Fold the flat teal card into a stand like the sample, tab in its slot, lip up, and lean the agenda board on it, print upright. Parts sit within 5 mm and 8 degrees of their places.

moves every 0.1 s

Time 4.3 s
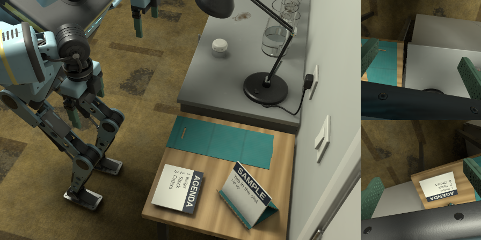C549 R445686418501600500536500593110e371637397 L478685511499600500535500594110e501645584

hold
B500499500
B500495502
B501490503
B501484504
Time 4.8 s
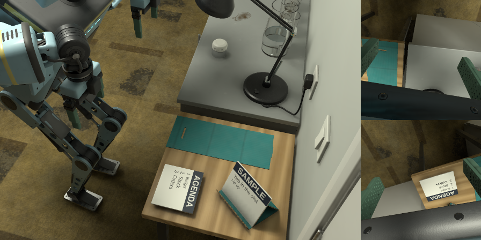C549 R445686417501600500535500594110e371637395 L477685510499600500534500594110e500645582

B501479506
B501475508
B502472508
B502469509
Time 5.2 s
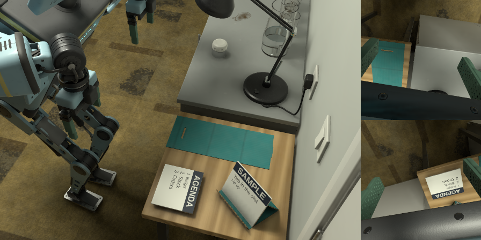C549 R444686408501600500533500594110e371637384 L474685502499600500532500595110e495645575

B502467510
B502465511
B503464510
B503464510
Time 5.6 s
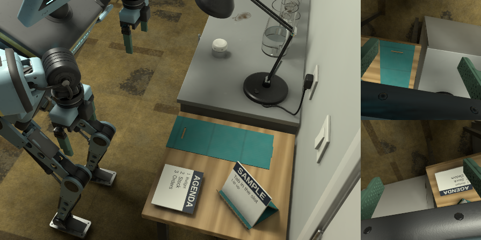C549 R443686395501600500530500595110e371637369 L470685490499600500530500596110e490645563

B502464511
B502466511
B502468510
B502470508
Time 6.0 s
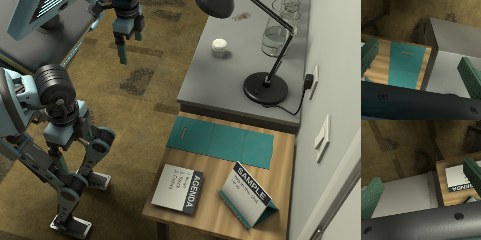C549 R443686382501600500527500596110e372637354 L467685478499600500526500596110e484645552

B502473507
B502477507
B501482506
B500487504
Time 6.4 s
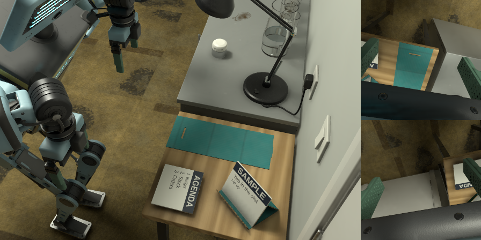C549 R444686373501600500525500597110e372637344 L465685469499600500524500597110e480645544

B500492502
hold
hold
hold
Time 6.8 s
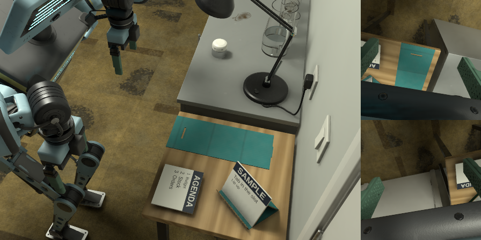C549 R443686372501600500525500597110e372637342 L465685468499600500524500597110e480645542

hold
hold
R505508506509496493460 L509510497496484508480
R510516514518492486460 L519520495492469516500
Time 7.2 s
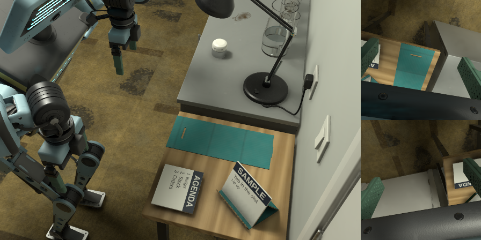C549 R444687373505600505522494597105e371640340 L466687468495600497515504599108e481646544

R513518516520491483460 L525524494489463517500e507526527
R513517516518491481460 L526523493487462514500e503523532
R512516516517491479460 L526522493484461510500e500524535
R512516516516490479473 L528523492482462506500e496522537
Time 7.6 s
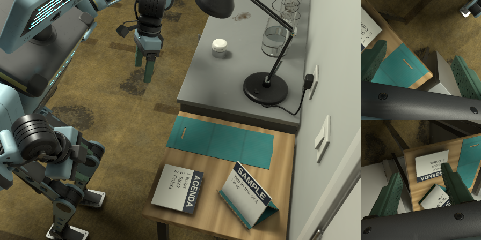C549 R450695380529589535502463593047e365663330 L477697465483594470457520588090e482658557

R512517516514490478500 L531524492481462503500
R512516516512491477500 L534524492480463502500
R512517517511491476500 L535525492480465501500
R512518518509490475500 L534525493481468500500
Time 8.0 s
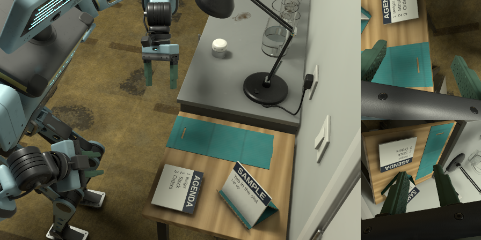C549 R455702387549566556474450582035e361692328 L492708461505580441418537543090e479667571

R512520519506489475500 L533524494482472501500
R512522520504488475500 L533525494482474504500
R512525522502487476500 L535529494484474509500
R512528525499486477500 L537534494486473514500e506529495
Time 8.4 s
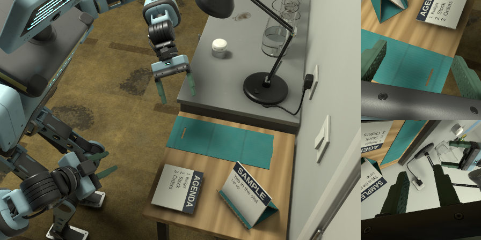C549 R460712396558541571442460571035e360715333 L507720459528565429407535496090e479678574

R511531528494485479500 L537538494492470519500e510526485
R510532531490483481500 L536541495498467522500e514521473
R508532532487483482500 L532539496504464520500
R507531532485484482500 L526536498509462516500
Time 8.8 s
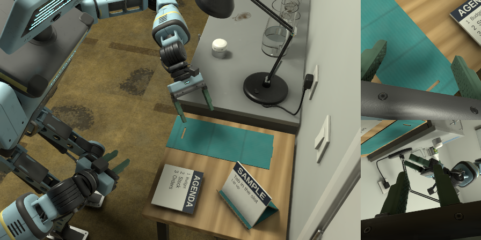C549 R465726410550535579418490556035e368730339 L522737457540572443414507449090e485688564

R506528531484486482500 L519530499510460513500
R506526529484488481500 L513528500509459512500e512505451
R505522527485490479500 L506527500507460515500
R504518523486493479500 L501525500504464517500
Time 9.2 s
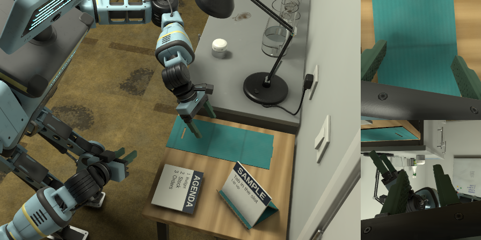C549 R467738423546539580411527538035e377739345 L528750457546586480457502410090e490691544

R502510513492496487500 L498516500502479511500
R501503505497499496500 L499505500501493504500
R500500500
hold
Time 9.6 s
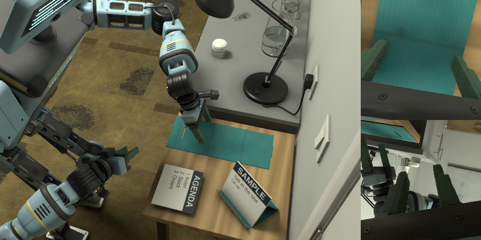C549 R468740426548540578414540532035e377741347 L528754457540591490475500403090e491694538

hold
hold
R502506509494498490500 L500510500
R504512518488497480500 L500520499500500499500
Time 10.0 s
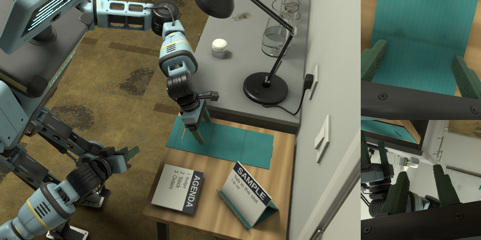C549 R469742429550539577418550528035e377742348 L527757457540591490475500403090e491694538

R505513521486497477500 L500521499
R504512519485498476500 L499515500
R504510517485499476500 L498509501
R504509517485500476500 L494505502
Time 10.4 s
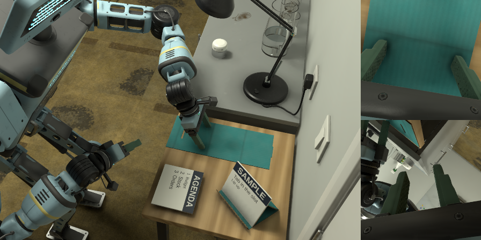C549 R471747437562535570442581511035e376749355 L527762457542590489475500403090e490698537

R504509516485500477500 L484506505
R504509515485501478500 L473506508
R504508514484502478500e487517527 L468506509e499500510
R503507513484503479500 L469506509
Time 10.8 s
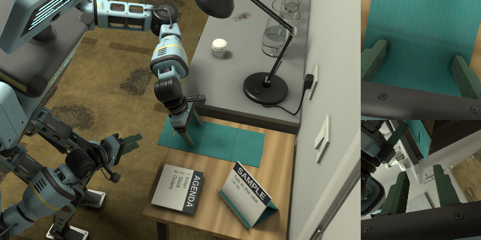C549 R472751444574528561473596490035e372756364 L517762459542590489475500403090e490698541

R502505508490502487500 L480506506
L492506503
R501500499499500500500 L497506502
hold
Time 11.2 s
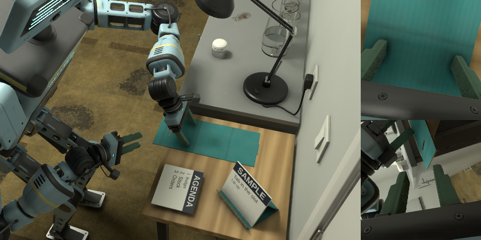C549 R472752445577526559480597484035e370758369 L514762460542590489475500403090e490698542

hold
R510509502505501493500 L496493504497495510500
R519518503510502487500 L494482506492489519500
R521518506509502487500 L495478506489485522500
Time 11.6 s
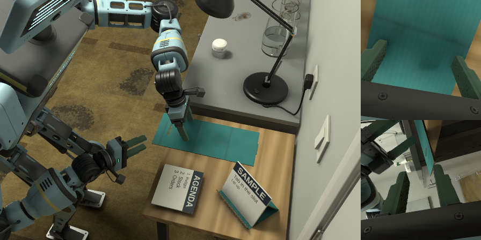C549 R478757446580511559491599493035e370759370 L512757462527595485487488402090e489697545

R520513508507501490500 L495483506489484524500
R519508511504500494500 L495486506489483525500
R518504512502500496500 L496486506490484523500
R511502508 L498491504494490514500
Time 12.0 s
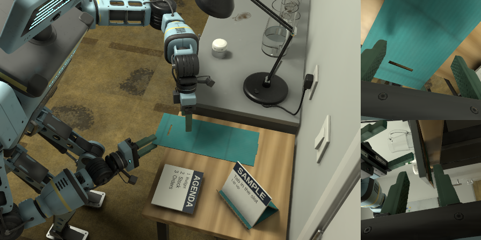C549 R486760451581500559501600499035e377762375 L510751464499596473517474405090e488698552

L499497501
hold
hold
R500500500500500500466 L502496501496491509460
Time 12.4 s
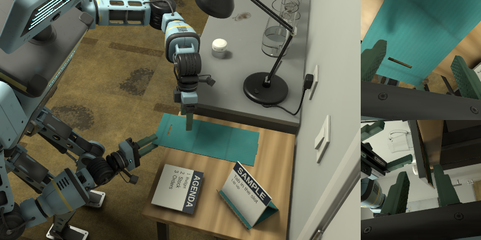C549 R486760451581500559501600499035e377762375 L510750464497596472520473406090e488699553

L504491501492482519460
L506489500491479522460
R500499500 L506489499492479522464
R499496499 L506488500492478522500e498503506
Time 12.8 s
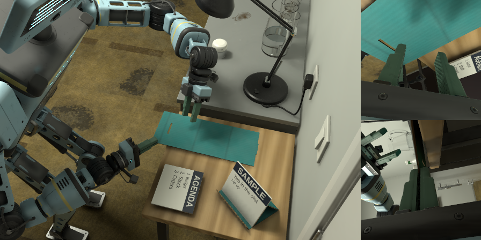C549 R486760451581500559500600499002e377762375 L513745464478587455558475422035e486702555

R499493499 L507488500493478521500
R498492499 L508488500493478521500
R498491499 L508489500493478521500
R498491499 L509489501493477521500
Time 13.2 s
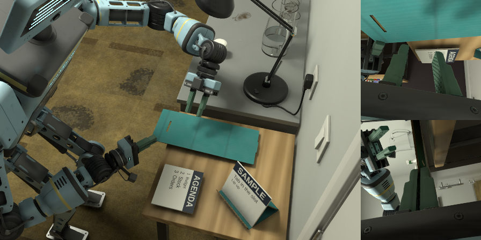C549 R485756451581501559500600499002e377762375 L516740464471573438586491449034e485704559

R498491499500500499500 L510488500493477520500
R498491499500500498500 L511489500492477520500
R498491499500500497500 L513488501492477520500
R498492500499500497500 L513489502492477521500
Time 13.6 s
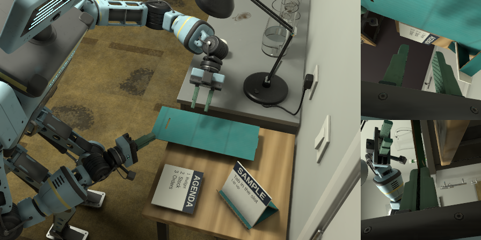C549 R484752450581498559503600498002e376762375 L522735465476556420597516482034e482707564

R497491500499500497500 L514489502492478521500
R497491500499500497500 L515490502491478520500
R497491500499500496500 L516490503491478521500
R497491500499500496500 L517491503491479521500
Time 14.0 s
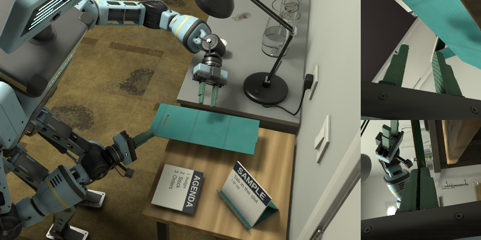C549 R483748450580495559508600497002e376761374 L528731466490539408588546510034e478710569

R497491500500500497500 L519491504491479522500
R497491500500500497500 L518492504491479522500
R497491500499500496500 L519492505490480522500
R497491500499500496500 L520493506490480523500
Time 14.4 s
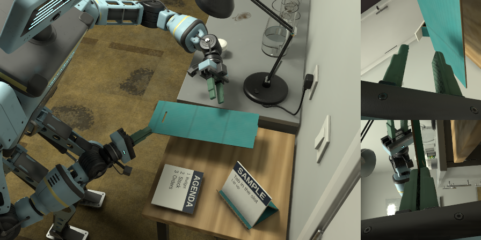C549 R481744450580492559513599496002e375761374 L537727468510525404562575525034e475712573

R498491500499499497500 L520493506491481523500e498491509
R498491500499499497500 L520493506491482524500e501482508
R497491500499500496500 L521494506490482524500e503477507
R497491500499500496500 L522495507490481524500e504474505
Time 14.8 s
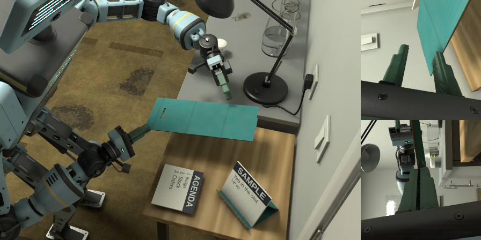C549 R480741450579489560518598494002e375761373 L546724471530518406523594525034e476705577

R497491500500500497500 L520497508492483522500e504476503
R498494500500500498500 L512497506495489514500e502485502
L504500502e501495500
hold
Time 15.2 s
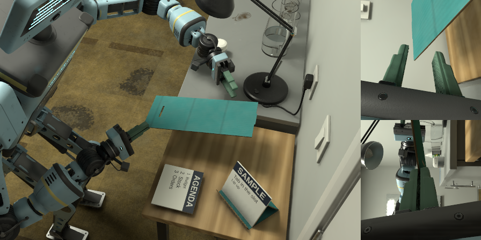C549 R480738450579487560521598494002e375761373 L551723473539518410503598521034e477699578

L500500499
hold
hold
L501501495493501496500
L503503491486501492500e494547489
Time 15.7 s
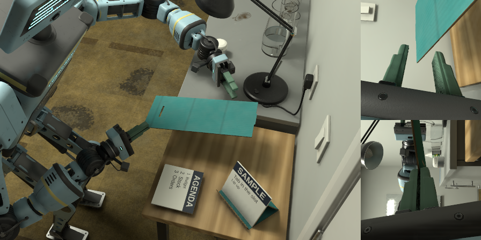C549 R480738450579487560520598494002e375760373 L551724471539510408507599514034e476703577

L506508489485500492500e495548482
L508507484487499494500e498540476
L508506481490499496500e501529474
L508504480494500498500e504517476
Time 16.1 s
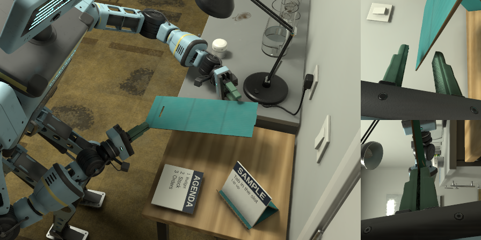C549 R480738450579487560520598494002e375761373 L554727464539491408516599497034e476720567

L506500486e504507484
L502500494e501503494
Le500500499
hold
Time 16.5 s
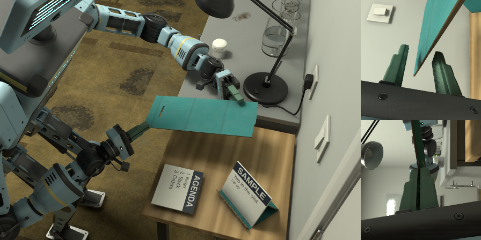C549 R480738450579487560520598494002e375761373 L555727462539490408516599496034e477722563

R500500500 L500500500500500500466
hold
hold
hold
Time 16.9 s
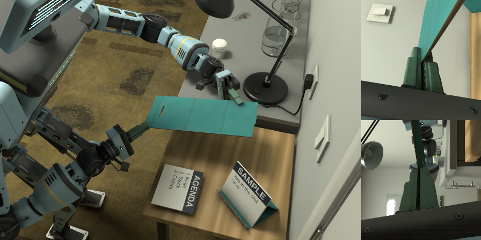C549 R480738450579487560520598494002e375761373 L555727462539490408516599496003e477722563

hold
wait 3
R500500500500500500512
hold
hold
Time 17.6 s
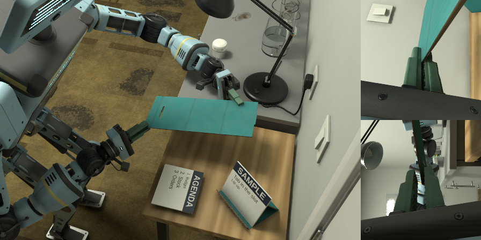C549 R480738450579487560520598494014e375761373 L555727462539490408516599496002e477722563

hold
R500500501
R499500504
R499501508500499500500
R498501509
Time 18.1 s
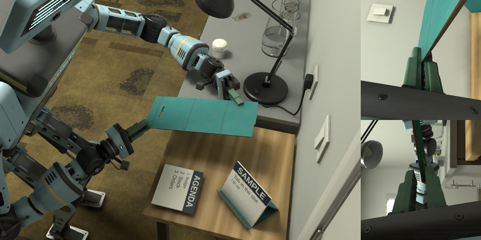C549 R479739452579487561520598494014e375761374 L555727462539490408516599496002e477722563

R499501508500499501500
hold
R500500501
hold
hold
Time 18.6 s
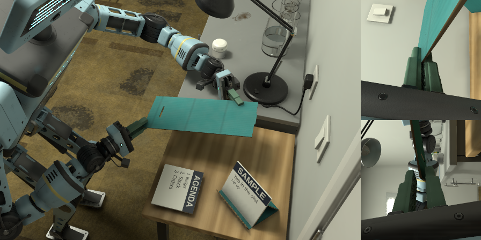C549 R479739454578488561520598494014e376762375 L555727462539490408516599496002e477722563

R500500500500500500486
hold
hold
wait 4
L500497500499500498500
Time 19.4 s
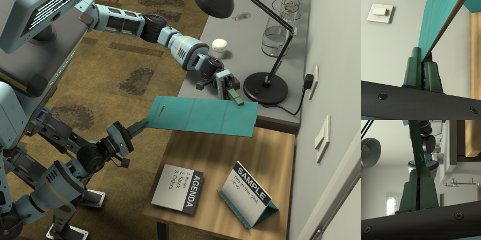C549 R479739454578488561520598494002e376762375 L555727462539490408516599496002e477722563

R502501498501500503500 L497481500496500487500
R504502497502500506500 L493465500493500476500
R505502496503500508500 L487458501492500470500
R505502496503500509500e502502503 L482457502491500468500
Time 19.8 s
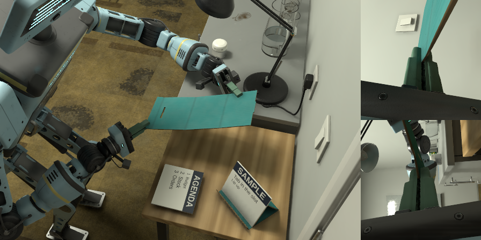C549 R480740453579493561512599497002e376762375 L552714462533472410545589489002e475727560

R505502496503500510500 L477460504491500468500
R505502497503501511500 L473464504491501469500
R505502496503501512500 L468466505491501469500
R505502496504501513500 L464469506491501470500
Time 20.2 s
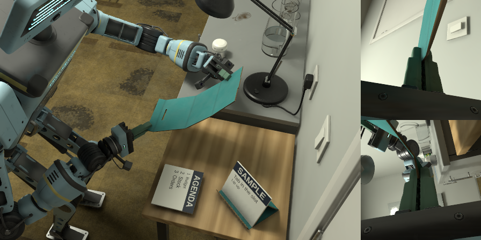C549 R482741452579503561496600501002e378762376 L542697464514449415580556480002e473732557

R505502496504500513500 L461473507491501470500
R504502497504500514500 L458476508491501468500
R504502497504500514500 L458481509492501470500
R503502497503500513500 L458485509492501472500
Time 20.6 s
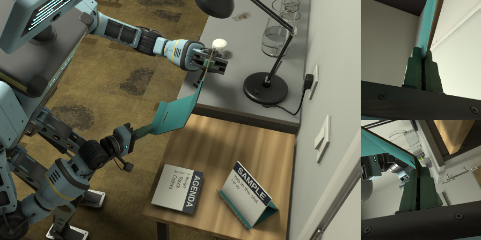C549 R484742450577515562476597506002e381762376 L524686467488439422596512475002e471735556

R503502497503500513500 L457490509492501471500
R503503497504500514500 L454493509492501469500
R503504497504500514500e510500504 L454498510492501469500
R502504498504500514500 L456503510491501470500
